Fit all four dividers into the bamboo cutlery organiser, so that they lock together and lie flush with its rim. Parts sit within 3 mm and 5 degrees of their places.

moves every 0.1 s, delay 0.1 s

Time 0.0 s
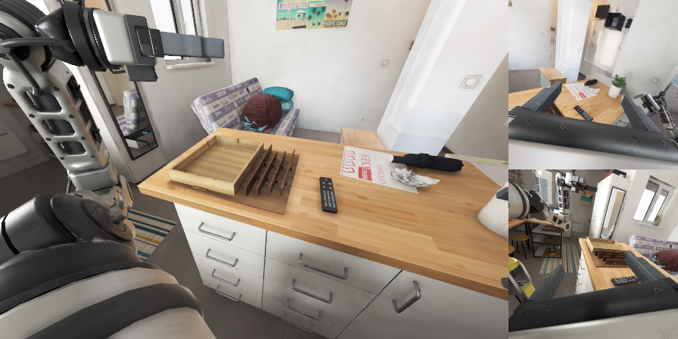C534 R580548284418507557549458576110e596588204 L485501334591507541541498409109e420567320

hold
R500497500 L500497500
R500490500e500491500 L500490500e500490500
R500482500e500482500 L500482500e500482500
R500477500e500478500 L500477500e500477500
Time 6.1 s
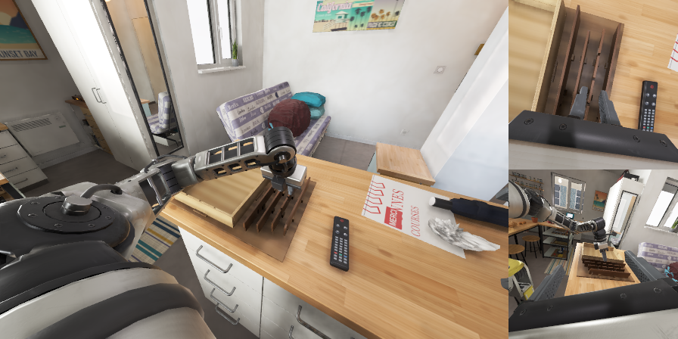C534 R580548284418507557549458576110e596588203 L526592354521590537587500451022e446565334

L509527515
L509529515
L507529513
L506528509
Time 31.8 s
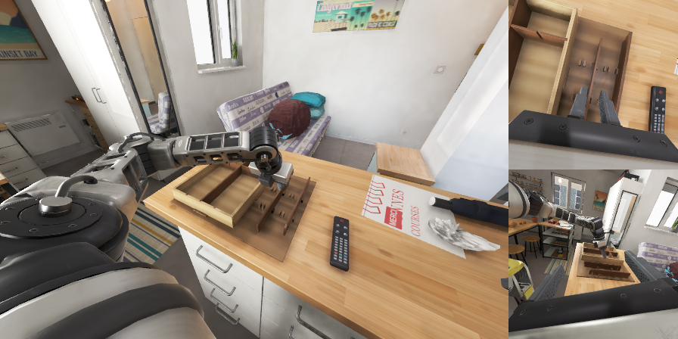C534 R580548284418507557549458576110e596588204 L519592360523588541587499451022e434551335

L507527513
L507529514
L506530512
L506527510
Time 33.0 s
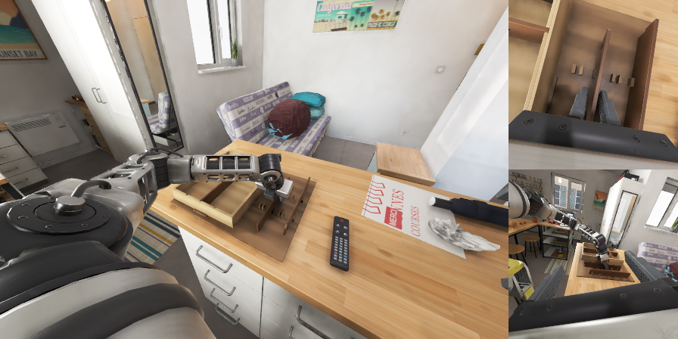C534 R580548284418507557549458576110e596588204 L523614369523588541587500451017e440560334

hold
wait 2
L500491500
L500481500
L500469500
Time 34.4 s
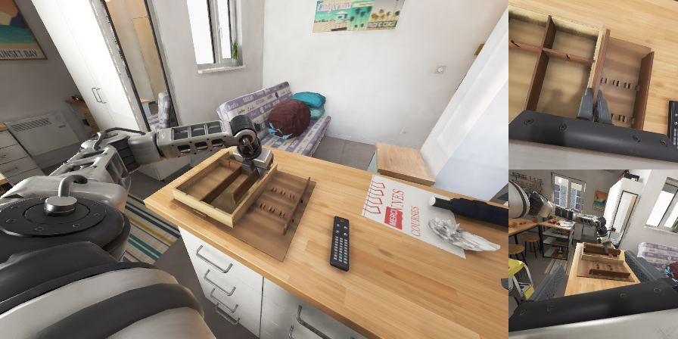C534 R580548284418507557549458576110e596588203 L503591377523588541587499451005e423546330

L471514513
L484519507500500501500
L493519502
L498512500
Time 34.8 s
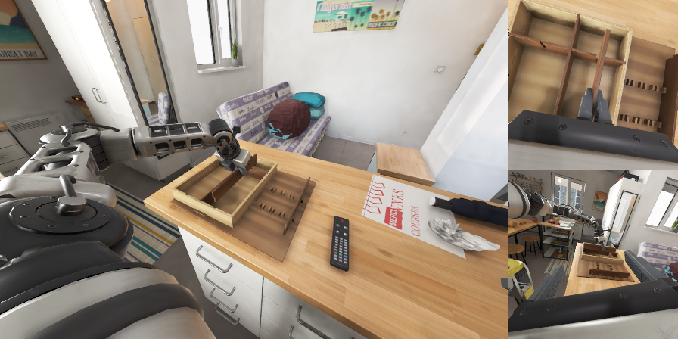C534 R580548284418507557549458576110e596588204 L490597383523588541587500451005e415542325

hold
L500500500
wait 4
L501500500
L501501501501500499500
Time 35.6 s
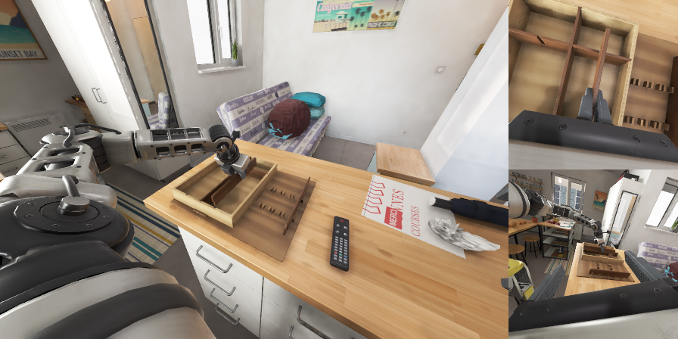C534 R580548284418507557549458576110e596588204 L489600383523589541587500451005e415543325

L501502502502500499500
L500503501
L500504500
L500505500
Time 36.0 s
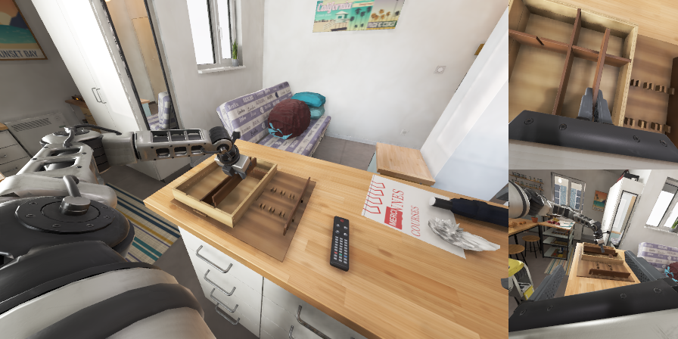C534 R580548284418507557549458576110e596588203 L490601384524588542587500451005e415543325

L500506500
L500506500501500500500
L500506499
L500506499
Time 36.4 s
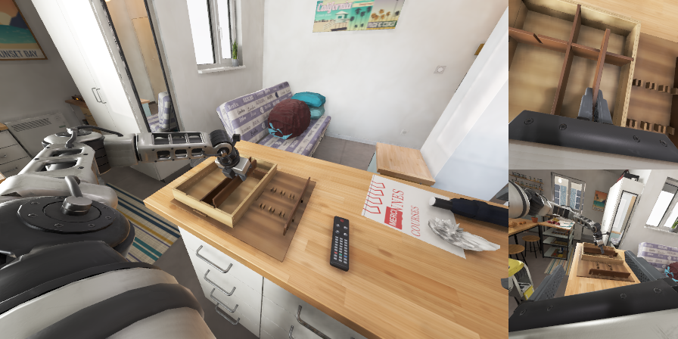C534 R580548284418507557549458576110e596588203 L490603384524587543587500451005e415543325

L500505500500500499500
L500504501
L500504500501500499500
L500504500
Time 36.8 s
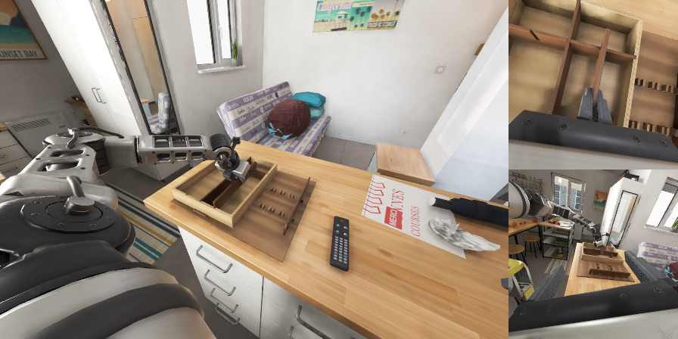C534 R580548284418507557549458576110e596588203 L490605384524587543587500451005e415544325

L499504499
L499502499
L499501498
L499501498499500501500
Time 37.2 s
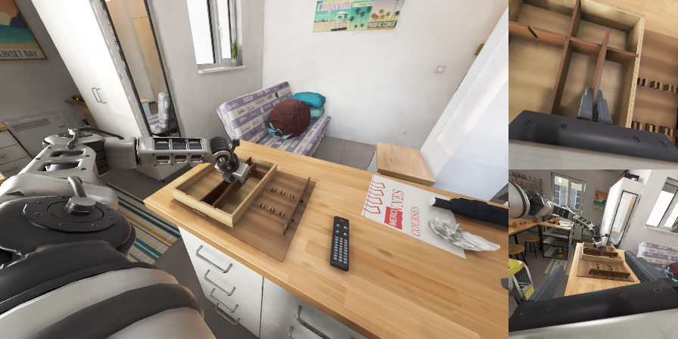C534 R580548284418507557549458576110e596588203 L490607384525587544587500451005e415544325

L499503499
L500503499498500501500
L500503499498500501500
L500502500498500501500
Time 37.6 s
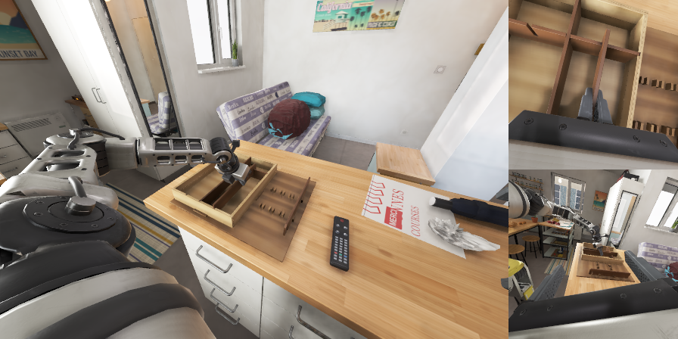C534 R580548284418507557549458576110e596588203 L489608383524588542587500451005e415544325

L500501501
hold
hold
hold
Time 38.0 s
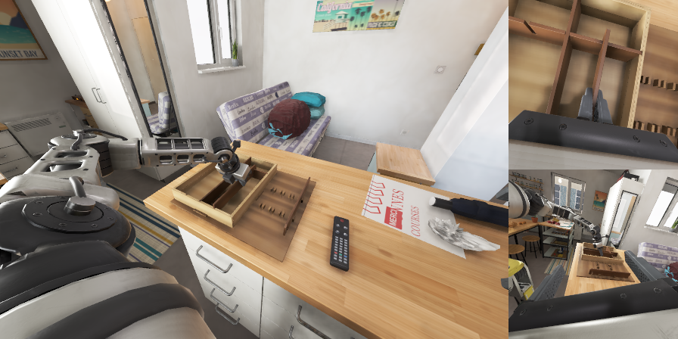C534 R580548284418507557549458576110e596588204 L489609383523588541587500451005e416545325

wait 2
L500504500
L500508500
L500510500
L500509500
L500507500
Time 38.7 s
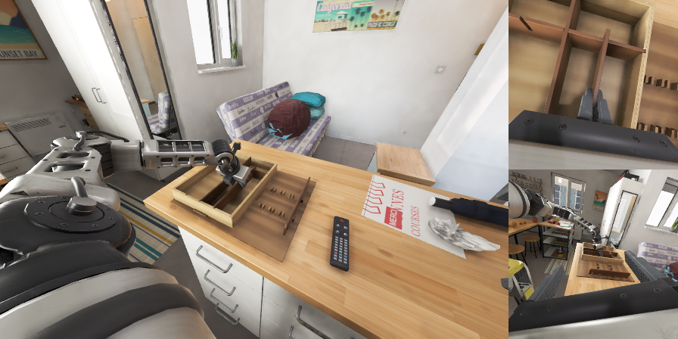C534 R580548284418507557549458576110e596588203 L489611383523588541587500451005e416546325

L500504500
hold
L500503500500500500517
L500502500
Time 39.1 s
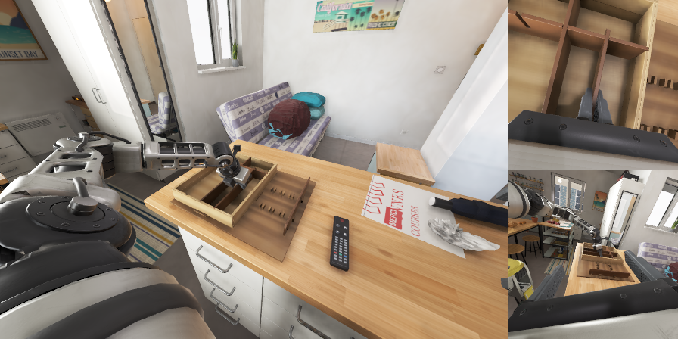C534 R580548284418507557549458576110e596588204 L490613384523588541587500451005e417546326

L500500500
hold
hold
hold
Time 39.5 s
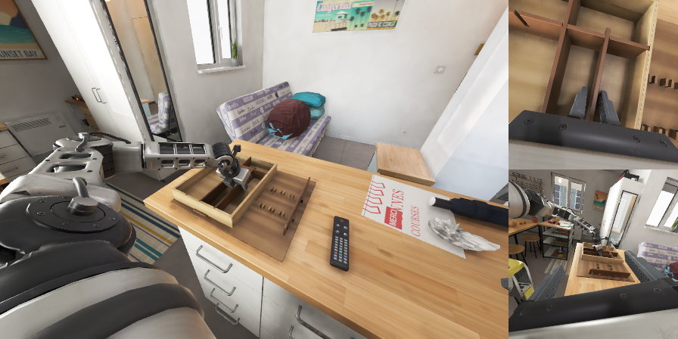C534 R580548284418507557549458576110e596588203 L489613383523588541587500451022e417546325

L499490499
L498478497
L498466495
L499459494500503502500
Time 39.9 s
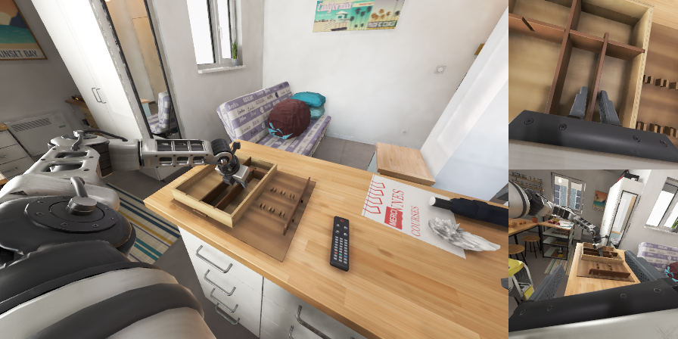C534 R580548284418507557549458576110e596588203 L489608383523588541587500451022e415544325

L506463491501514507500
L514472489502525513500
L520484488503533517500e516505512
L523493488503538518500e520505514
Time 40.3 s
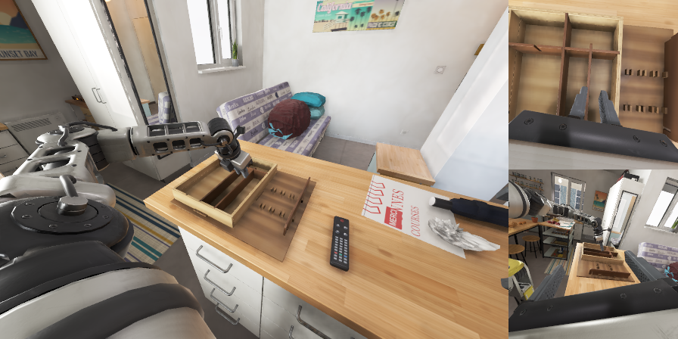C534 R580548284418507557549458576110e596588204 L491593379522590538576509435022e415542325

L525498488502542518500e525510515
L526501488502544518500e528511515
L526503487502544517500e528508514
L526502487502545516500
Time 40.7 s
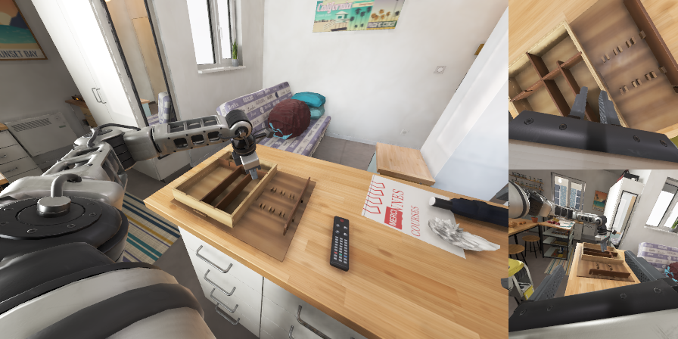C534 R580548284418507557549458576110e596588204 L502592374517594529520526406022e425546331

L526501488501545515500
L527501488500545514500
L527501487499546513500
L526501487499546512500
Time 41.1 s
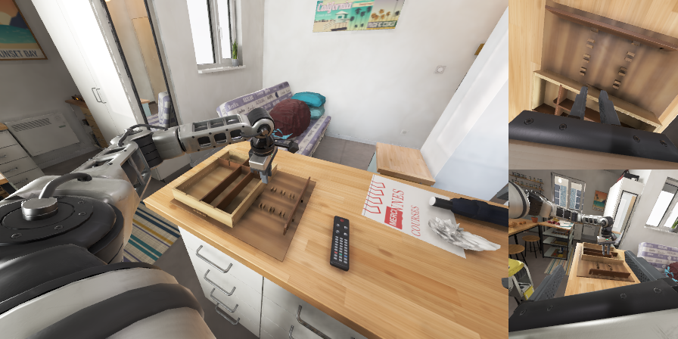C534 R580548284418507557549458576110e596588204 L513592368512597521452524416022e438548337

L526501488498547511500
L526501488498547510500
L526501488497547508500
L525501487496546507500
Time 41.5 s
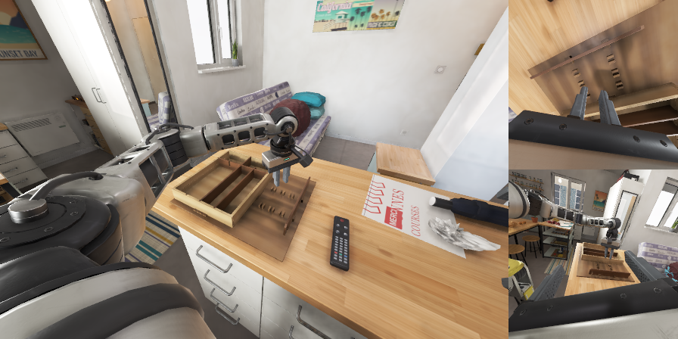C534 R580548284418507557549458576110e596588204 L525592363507599511406510467022e452548340

L525501488496544506500
L523500489496541504500
L517500492497532503500
L510500495498521502500
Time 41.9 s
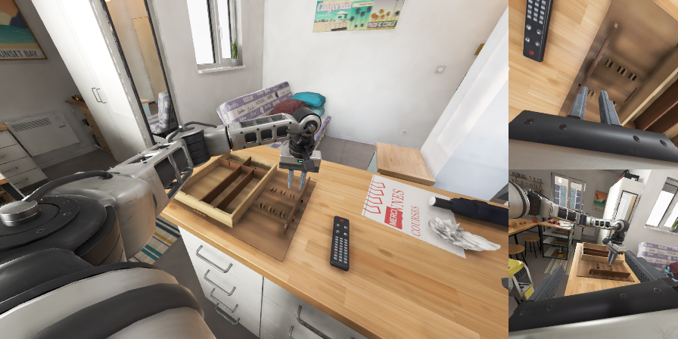C534 R580548284418507557549458576110e596588204 L534593359502600503403502524022e465547340

L505500498499510501500
L502501499
hold
hold
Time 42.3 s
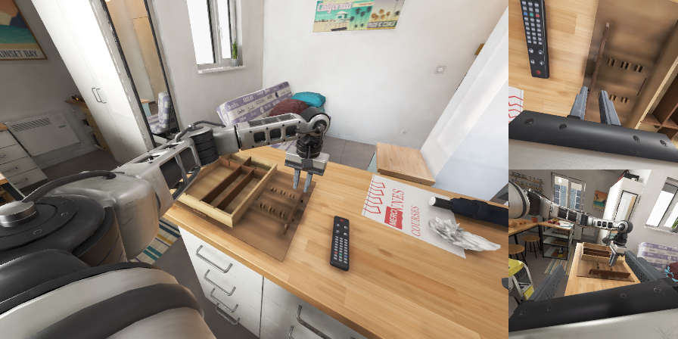C534 R580548284418507557549458576110e596588204 L538593357500600500413500549022e469547340

hold
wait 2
L500509500
L499519500
L499527500
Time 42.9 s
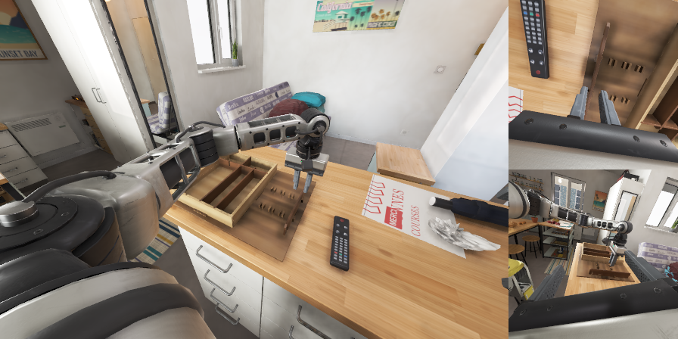C534 R580548284418507557549458576110e596588204 L538594357500600500413500549022e468548340

L500530500
L500530500
L500527500
L500523500
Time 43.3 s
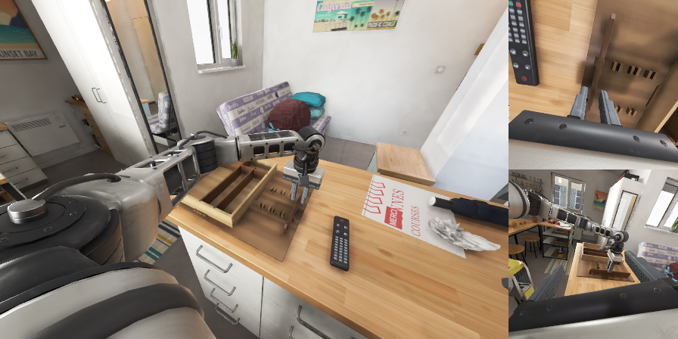C534 R580548284418507557549458576110e596588204 L538607357500600500413500549022e468553339

L500518500
L500510500
hold
L500500500
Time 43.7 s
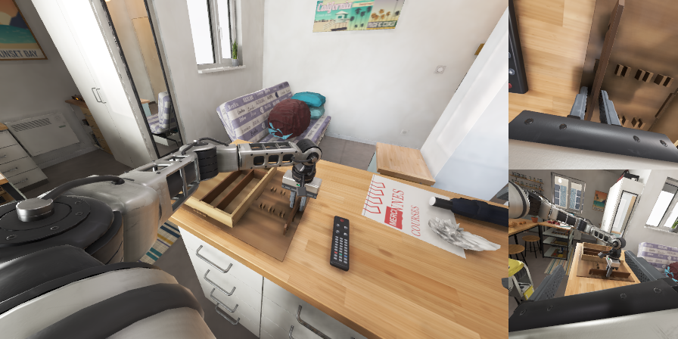C534 R580548284418507557549458576110e596588204 L538614357500600500413500549022e468556338

L500500500500500500478
hold
hold
hold
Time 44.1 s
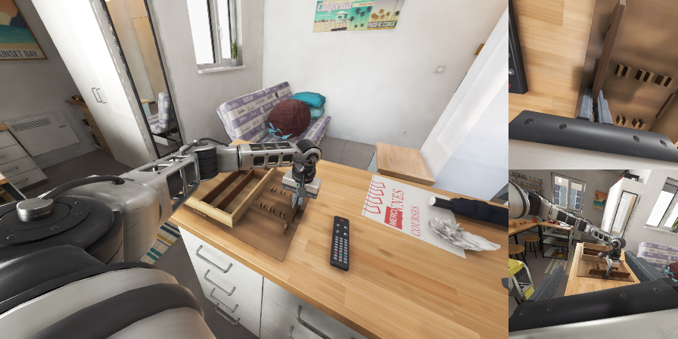C534 R580548284418507557549458576110e596588204 L538614357500600500413500549005e468556338

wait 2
L500492500
L500482500
L500470500
L499463500500499500500
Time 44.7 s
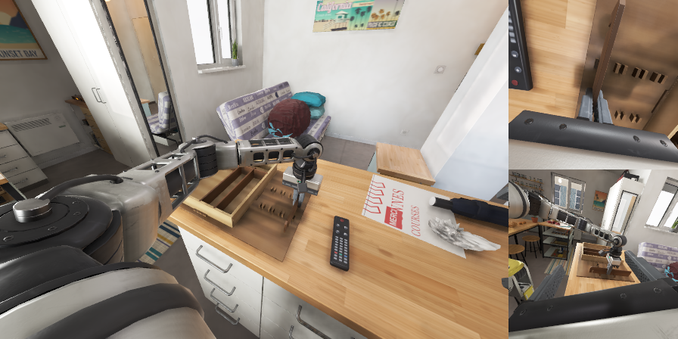C534 R580548284418507557549458576110e596588204 L538609356500600500413500549005e468554339

L494457503500493500500
L487459507500484500500
L475473513499471500500
L465490518499460500500
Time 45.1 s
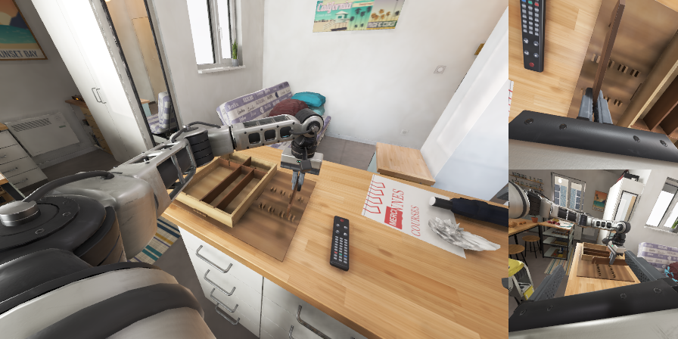C534 R580548284418507557549458576110e596588204 L534592359501600500406501533005e465547340

L460499520500454500500
L459500521500452501500
L459501521500451501500
L458501521500452500500
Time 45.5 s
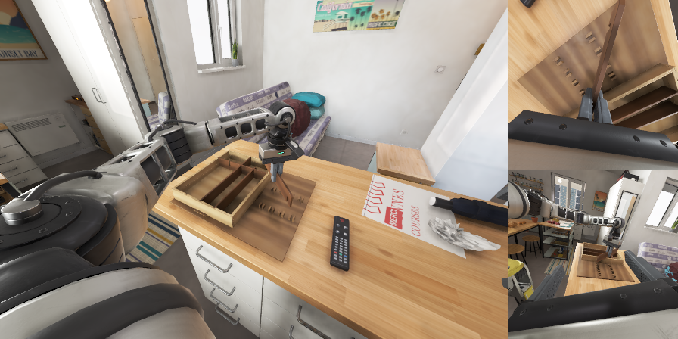C534 R580548284418507557549458576110e596588204 L517591367500600500406500466005e452546340

L458501521500452500500
L458501521500452500500
L459501521500452500500
L459500521500451500500
